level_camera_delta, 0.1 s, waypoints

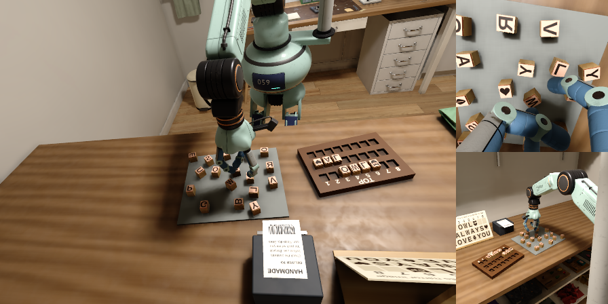R -41 453 419, 3 100 1, -40 2 -92, 40, tips 0 28 102, 25 14 147, -23 13 146. Camera 1356, -12 68 72, 98 17 0

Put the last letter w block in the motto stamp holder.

R462510495500546503501t500500499i500500500m500500500
